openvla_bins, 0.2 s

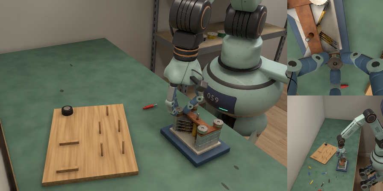R 96 34 723, -3 85 52, -98 -12 13, 22, tips 0 -19 147, 16 10 147, -16 10 147. Base. Camera 497, 3 -86 -52

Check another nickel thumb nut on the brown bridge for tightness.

128 128 128 128 128 128 10 128 133 127 125 126 126 130 127 126 128 128 128
